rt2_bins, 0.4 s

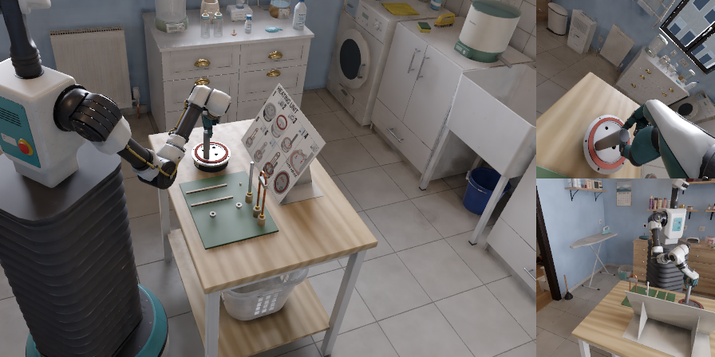R 531 -196 169, 0 0 -100, 72 70 0, 8, tips 8 31 123, 16 63 126, 7 45 70, -10 41 62, -22 41 56. Base. Camera -731 -965 1233, 70 28 -65, 44 -89 9

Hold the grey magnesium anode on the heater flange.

0 127 128 128 128 128 128 210 127 116 130 127 139 130 128 128 128 128 128 128 128 128 128 128 128 128
